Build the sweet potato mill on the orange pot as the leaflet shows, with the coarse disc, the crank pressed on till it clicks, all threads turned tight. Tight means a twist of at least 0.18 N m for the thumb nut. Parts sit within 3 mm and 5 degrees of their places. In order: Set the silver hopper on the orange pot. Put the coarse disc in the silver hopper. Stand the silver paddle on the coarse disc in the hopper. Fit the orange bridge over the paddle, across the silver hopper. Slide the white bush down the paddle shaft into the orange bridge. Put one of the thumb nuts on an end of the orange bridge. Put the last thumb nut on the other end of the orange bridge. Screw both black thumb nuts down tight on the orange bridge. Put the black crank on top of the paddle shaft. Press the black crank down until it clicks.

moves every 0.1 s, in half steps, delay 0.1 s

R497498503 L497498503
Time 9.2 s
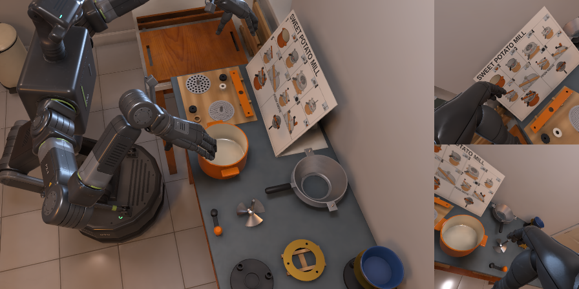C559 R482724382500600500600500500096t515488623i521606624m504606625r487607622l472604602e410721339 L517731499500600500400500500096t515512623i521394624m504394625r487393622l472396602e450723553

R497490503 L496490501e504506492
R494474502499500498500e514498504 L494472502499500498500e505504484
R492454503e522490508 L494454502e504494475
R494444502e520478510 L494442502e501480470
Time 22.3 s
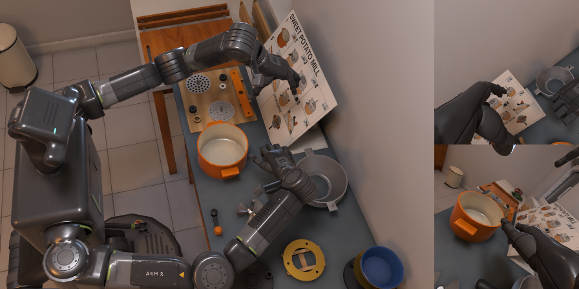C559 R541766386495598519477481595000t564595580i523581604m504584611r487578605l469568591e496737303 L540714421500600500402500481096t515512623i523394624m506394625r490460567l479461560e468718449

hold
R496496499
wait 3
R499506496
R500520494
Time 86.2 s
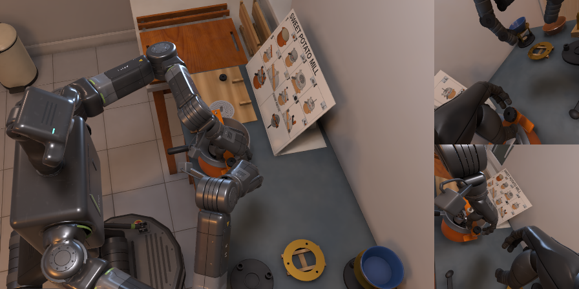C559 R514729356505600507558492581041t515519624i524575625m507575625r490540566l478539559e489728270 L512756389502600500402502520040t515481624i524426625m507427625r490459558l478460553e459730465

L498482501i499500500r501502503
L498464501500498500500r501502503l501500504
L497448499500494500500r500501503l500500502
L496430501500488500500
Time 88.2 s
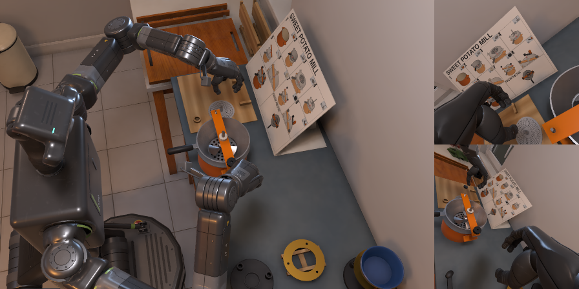C559 R514729357505600507558492581041t515519624i524575625m507575625r490540566l478539559e489728270 L509753457503600501404503473041t515481624i523426625m507426625r490460566l478461559e422729492

L493530612500486500500
L493530610502484499500
L493530612501484497500
L496536607501484497500
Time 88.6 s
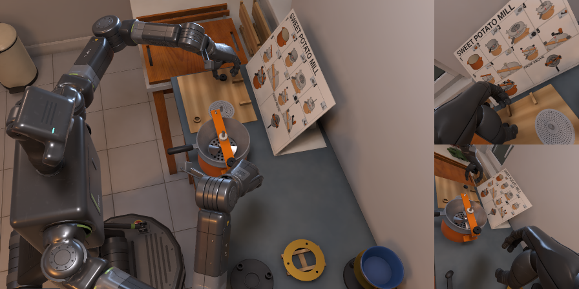C559 R514729357505600506558492581041t515519624i524575625m507575625r490540566l478539559e489728270 L508759479502600501407503464041t515481624i523426625m507426625r490460566l478461559e412731495

L495546599502482499500
L495562573502480499500
L496574544502480499500e490510501
L497570516499482498500
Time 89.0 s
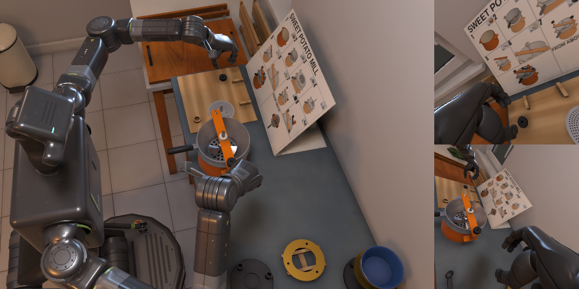C559 R514729357505600506558492581041t515519624i524575625m507575625r490540566l478539559e489728270 L508769499503600502412503453041t515481624i523426625m507426625r490460566l478461559e407733496

L499550503499486498500
L499526496
hold
L499500496
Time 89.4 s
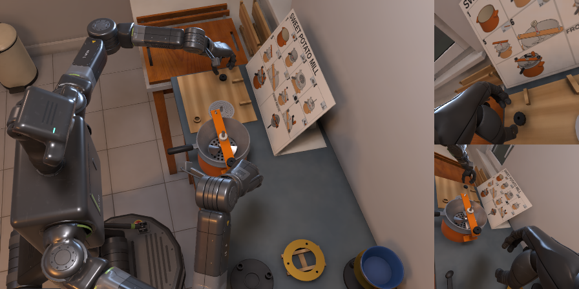C559 R514729357505600506558492581041t515519624i524575625m507575625r490540566l478539559e489728270 L508780502503600502417504445041t515481624i523426625m507426625r490460566l478461559e407735496

hold
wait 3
L498494494
hold
hold
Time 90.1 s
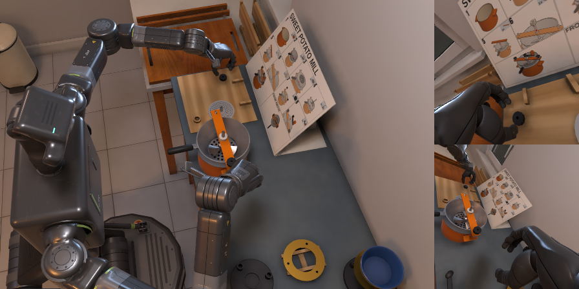C559 R514729357505600506558492581041t515519624i524575625m507575625r490540566l478539559e489728270 L508781501503600502417504445041t515481624i523426625m507426625r490460566l478461559e407735496

hold
L499506496
L499516496501500502500
L499532496
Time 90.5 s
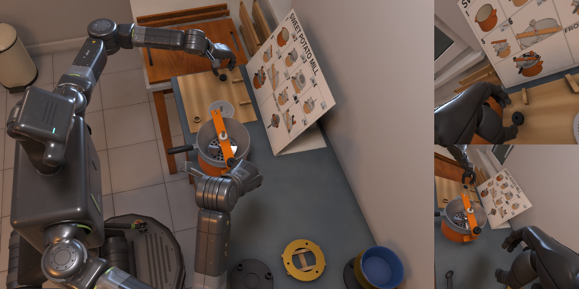C559 R514729357505600506558492581041t515519624i524575625m507575625r490540566l478539559e489728270 L508781501503600502417504445041t515481624i523426625m507426625r490460566l478461559e407735496

L499536498t500498500i500503500m500503500
L499534498t500496500i500505500m500505500
L497522499t500496500i500505500m500505500
L497510497t500496500i500505500m500505500
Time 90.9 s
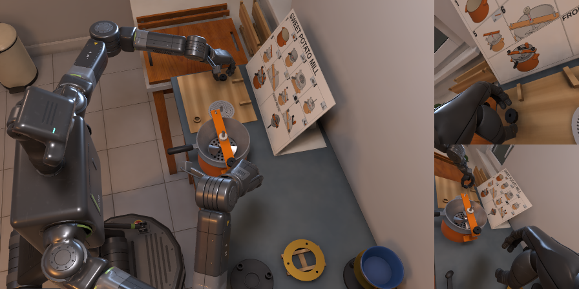C559 R514729357505600506558492581041t515519624i524575625m507575625r490540566l478539559e489728270 L508788501502600502417503445035t515479624i523429625m507429625r490460566l478461559e407737496

Lt500497500i500505500m500505500
Lt500497500i500505500m500505500
Lt500497500i500505500m500505500
Lt500496500i500505500m500505500
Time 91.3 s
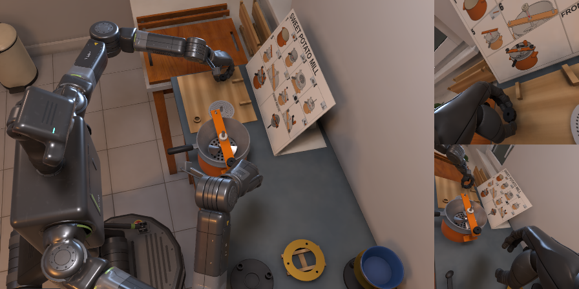C559 R514729357505600506558492581041t515519624i524575625m507575625r490540566l478539559e489728270 L508789501502600502417503445026t515476624i523435626m507435625r490460566l478461559e407737496

Lt500501500i500501500m500502500
Lt501495499i500502499m500502499
Lt501489497i499505498m499503498r500500498l501499498
Lt501484496i499507497m499505497r500500497
R497498499502498499500t500502500i500499500m500499500 L499490498i499507498l501499497
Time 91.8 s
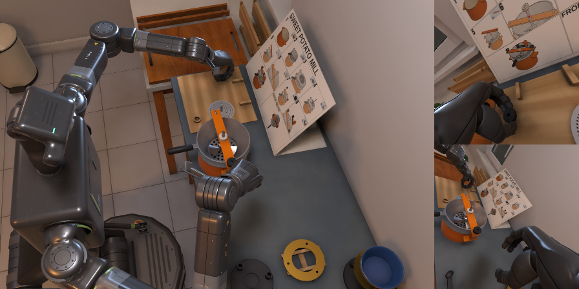C559 R514729357505600506558492581041t515519624i524575625m507575625r490540566l478539559e489728270 L508789501502600502417503445023t515475624i524437625m506437625r490460565l479461559e407737496

R497502505502492499500t500507499i500496499m500497499r500500499 L499480498t501486497i499508498m500506498r500500497
R496506514500482500500t500502500i500499500m500499500r500500501 L497462484502494499500r500500497l500500498
R497512522498472501500t500506499i500497499m500497499r500500499 L494448462502488499500r500500497l500500498
R495516529498464501500t500498501i500500501m500499501r500500501 L490438434500480500500
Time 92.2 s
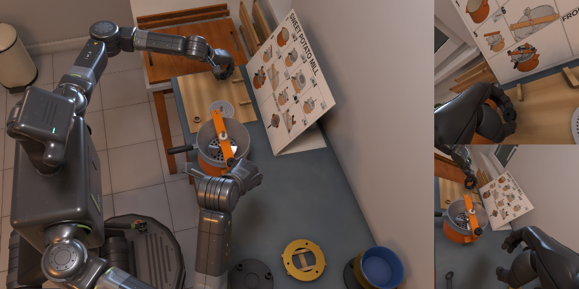C559 R514730358505600507554491584034t515524624i524572625m507573625r490540566l478539559e489729271 L508786500502600502417503444022t515474624i524437625m506437625r490460561l479460556e408737496

R496516531500462500500t500503500i500499500m500499500r500500499 L489434411500474500500r500500497l500499498
R496516531500460500500t500497501r500500501 L488434396500470500500e547490490
R496516531500460500500t500498500 L487434393500470500500
R496516531497460499500 L487436393501468502500r499499498l500499498
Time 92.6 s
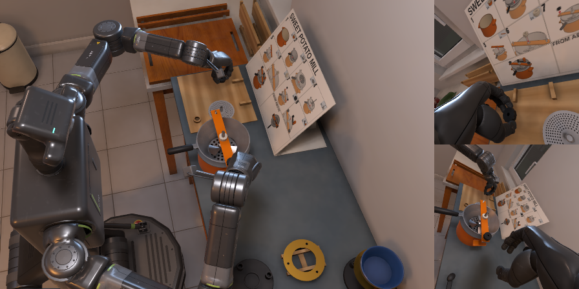C559 R514734365503600507531492595032t515524624i524571625m507572625r490540566l478539559e491732276 L506774485503600503428504431022t515474624i524437625m506438625r491460558l479459553e413735495

R496516531497460499500 L487436393501468502500
R496516531500462500500 L488438396500470500500e589480464
R496514527500466500500 L489444405500472500500r500498499e579466465
R496512525500468500500 L488446409499474503500e572428463
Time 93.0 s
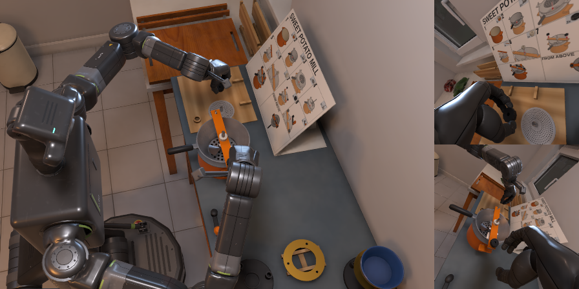C559 R513737372501600506504494600035t515522624i524571625m507572625r490540566l478539559e494734284 L504762464503600504444504417022t515474624i524437625m506438625r490459556l478458551e428733490

R494512527497466499500 L489444405499474503500e564380458
R495514529498464501500e503502528 L487442405501472502500e556358446
R496514531500462500500e508500548 L487454416500472500500e547378440
R496516531500460500500 L488470428500476500500e540414442
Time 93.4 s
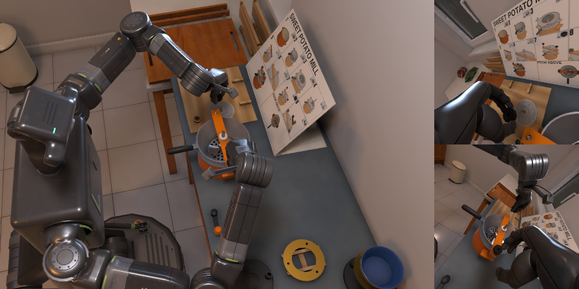C559 R513740377500600505481495598035t515522624i524571625m507572625r490540566l478539559e495735292 L502752446501600504460504408022t515474624i524437625m506438625r490458556l478458551e441713481

R494518534497460499500 L494498456e523454463
R495516535497460499500 L497514480498494501500e513482481
R496518537497462499500 L497516497e501496497
R494524534498464501500e500490551
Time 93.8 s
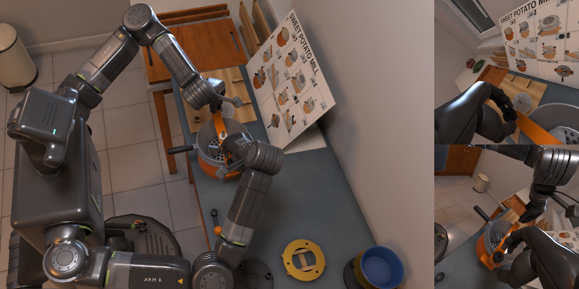C559 R512744384498600504455495589035t515522624i524571625m507572625r490540566l478539559e497735303 L501750436501600504471504404022t515474624i524437625m506438625r490458556l478458551e446701473

R495526523500476500500e501492529
R497526509500488500500e501498508
R499516498e499502498 L499498496
hold
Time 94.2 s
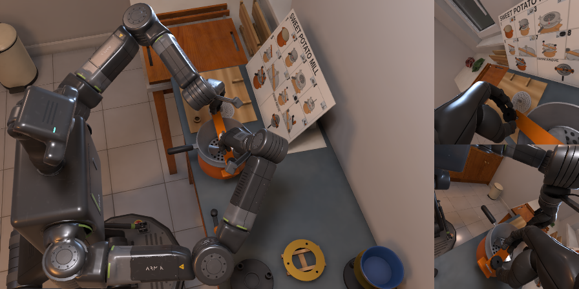C559 R512749389497600503439496579035t515522624i524571625m507572625r490540566l478539559e497733309 L500751437501600503471504404022t515474624i524437625m506438625r490458556l478458551e446701474

hold
R497498499
hold
hold
R497506499499498498500 L497502499
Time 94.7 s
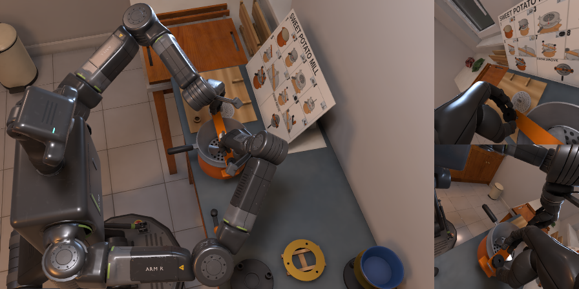C559 R512750389497600503439496579035t515522624i524571625m507572625r490540566l478539559e497734309 L500751437501600503471504404022t515474624i524437625m506438625r490458556l478458551e446701474

R497514499i500501500 L498506501498502501500e496492499
R497520499t500505499i500499500m500498500r500500499 L498510501e494488500
R499522498t500501500i500499500m500499500 L498508501e496490499
R499520496t500505500i500498500m500499500 L497506499e499490496
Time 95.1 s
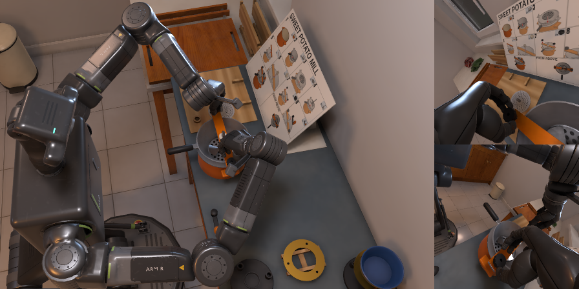C559 R512753389498600503439497579034t515523624i524572625m507572625r490540566l478539559e497735309 L500753437500600502470502405022t515474624i524437625m506438625r490458556l478458551e445700474

R497516497t500498500i500500501 L499506498e500488494
R497508499t500498500
hold
Ri500500499
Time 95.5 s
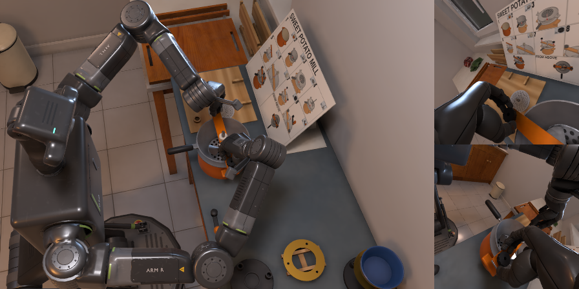C559 R512756389498600503439497579032t515524624i524571626m507571625r490540566l478539559e496737308 L500754437501600503470503405022t515474624i524437625m506438625r490458556l478458551e445698473

hold
hold
hold
R499496496t500502500i500499500m500498500 L497502497
Rt500504500i500496500m500496500 L497504497e499490496
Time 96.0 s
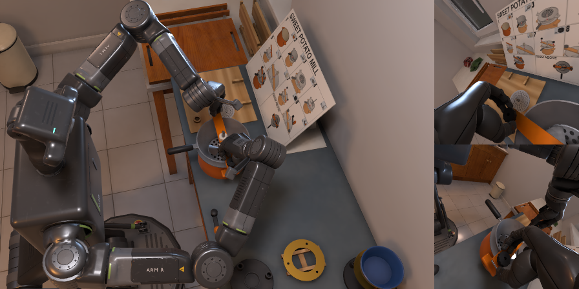C559 R512756389498600503439497579033t515523624i524571625m507571625r490540566l478539559e496737309 L500754437501600502470503405022t515474624i524437625m506438625r490458556l478458551e445698473

L497506499e499484492
Rt500504500i500496500m500496500 L499502498e499484492
Rt500504500i500496500m500496500
Rt500499500i500501500m500501500
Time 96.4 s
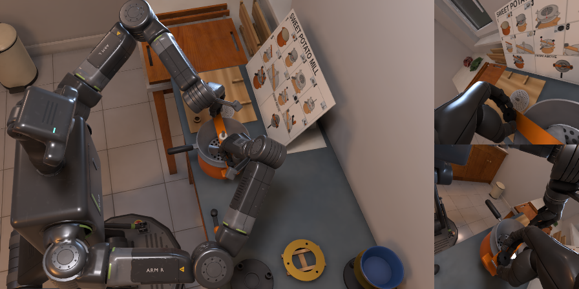C559 R512756389498600503439497579026t515526624i524567625m507567625r490540566l478539559e496737308 L500756437500600503470503405022t515474624i524437625m506438625r490458556l478458551e444696472

Rt501505499i499499500m500499500 L497498499
Rt501511497i499497499m500496498r500500497l501500497
Rt501514497i499495499m499494498
Rt501512497r500500497
Rt501513497i499494499m500494499r500500497l501501498
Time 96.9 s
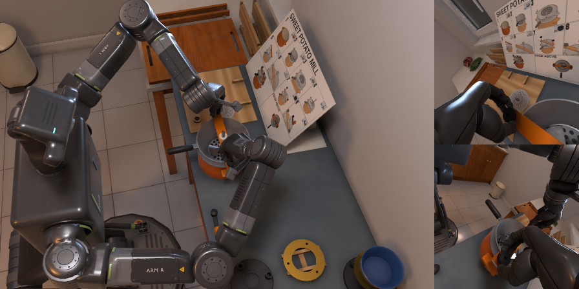C559 R512756389498600503439497579022t515528624i523566625m506565625r490540563l479539557e496737308 L500756437501600502470503405022t515474624i524437625m506438625r490458556l478458551e444696472

R496498499i499493498m500494498l501501498 L497498499
Rr500500497l500500498
Rr500500497l500500498
L497498499
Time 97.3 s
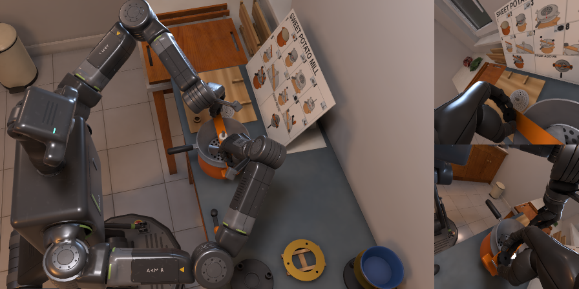C559 R512756389498600503439497579021t515528624i523565625m506564625r490540560l479540554e496737308 L500756437501600502470503405022t515474624i524437625m506438625r490458556l478458551e444696472

Ri500495499r500501498l500501498 Lt500486497m500505499r500499500
hold
R497498499503512501500 L497498499500512500500e492488501
R496498499503534501500r499501499l500501499 L497498497502534499500e475478508
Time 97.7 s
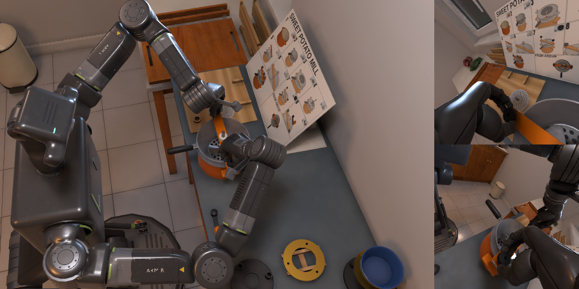C559 R512756389498600503439497579021t515528624i524565625m506564625r491541558l479541552e496737308 L500756437501600502470503405022t515474624i524437625m506437626r490457556l478458551e444696472

R497498499500564500500 L496500495502564499500
R497498499500592500500 L495500497502592499500t500488497
R497498499500610500500r500501499 L496500499500610500500t500491498i499507498m500505498
R496498499500614500500 L496500499500614500500t500492498
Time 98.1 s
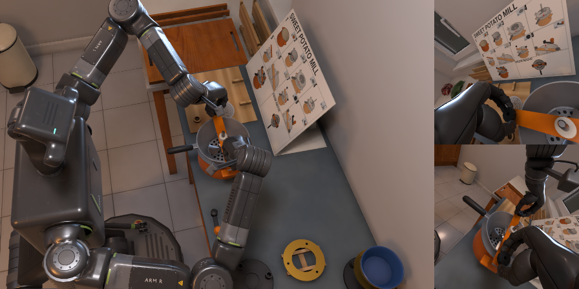C559 R512756389500600503482497598021t514528624i524565625m506564625r490541557l478541551e496739299 L500756437502600503429504429022t515473624i524437626m506437626r490457556l478458551e436695478

R496498499501612502500 L496500499498612501500t499493498i499506498m500504498
R498498501503606501500e502488499 L496500499498606501500i498507498e419548548
R498498501503602501500 L497500499497602499500t499490498m500505498
R498498501500596500500 L497498499499598498500t500488497i498509497m500506497
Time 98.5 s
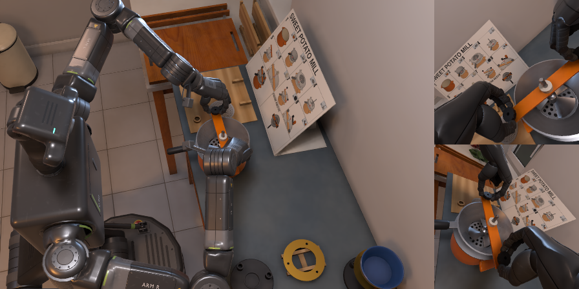C559 R511756389502600503553496585021t514528624i524565625m506564625r490542556l478542551e495737292 L500756437503600501400503495022t515474624i524436626m506437625r490457556l478458551e419705490

R497498499500592500500 L498498501499594498500t500487497
R497498499498590501500 L498498501500590500500
R497498499498592501500e506464574 L500498500498590501500m500506498
R498498501499594503500t504513496r500501499e502434575 L500498500498592501500e535544497
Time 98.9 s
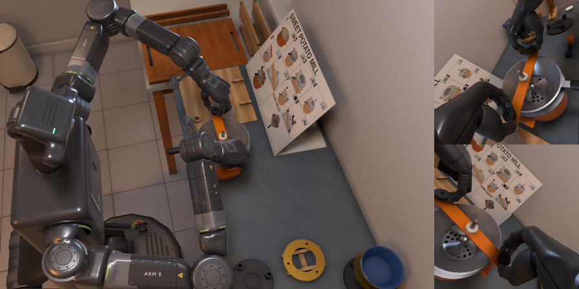C559 R511756389503600502592496538021t514529624i524565625m506565625r490542556l478542551e497734302 L500756437503600499417503555022t515473624i523436625m506437625r490457556l478458551e414711494

R497498499498592501500t502508498i499497499m500497499r500501500e497418573 L500498500498590501500t499492498i499506499m500504499e549552494
R497498499498580501500t500501500i500499500m500499500r500499500e493426566 L498498501498580501500t500499500i500501500m500501500
R497498499498552501500t500499500i500501500m500501500r500499500e491436543 L498498501498554501500t500501500i500499500m500499500
R499498498498504501500t500498500i500501500m500501500e494442500 L497498499500504500500t499502500i500499500m500498500
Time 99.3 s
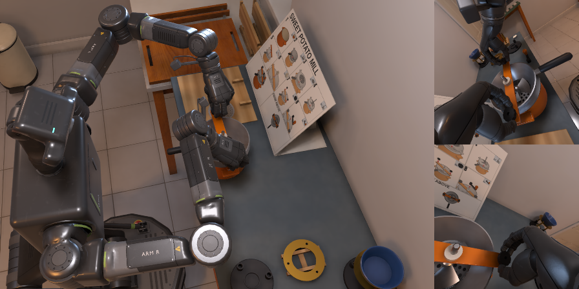C559 R511756389504600501599496487022t513528624i524565625m506566625r490542556l478542551e496721315 L500756437502600497454503589023t516473624i523435626m506437625r490457556l478458551e422718492

R499498496498458501500t501498500i500502500m500502500e497450454 L497498497500458500500t499503500i500499500m500498500
R496498495500426500500t501498500i500503500m500502500 L495498497500424500500t500503500i500499500m500497500
R496496495500412500500m500502500 L497496497500412500500t500501500i499498499
R498498494500406500500 L499498496500406500500m500498499
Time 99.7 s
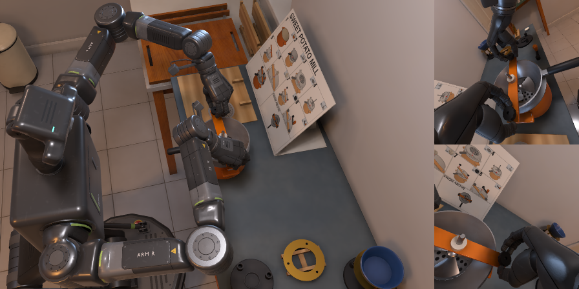C559 R511756389504600501599496512028t513525624i524568625m506568625r490542556l478542551e496712309 L500756437502600498434503575029t515476624i524432626m506433626r490457556l478458551e418717493

R501498496500406500500 L501498496500406500500m500499499
R501498497500406500500t501499500r500499502l500500502 L499498496500404500500i500498500m500498500r500502503l500501501
R501498497500404500500i500501500m500501500r500499506l500499503 L499496496502402499500i501499500r500503504l501503503
R501498497503400501500r500499505l501498506 L499496498501398497500r500500505l501502505
